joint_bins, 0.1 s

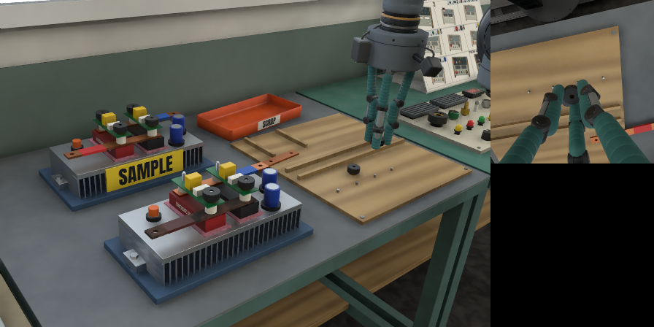R joints 64 41 21 138 -5 25 -54, 67 -383 115, 1 1 -100, 86 52 1, 22. Torso joints 803. Camera 829 139 494, -58 -68 -45, -78 63 6

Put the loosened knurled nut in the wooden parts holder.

137 133 135 131 131 117 118 26 128
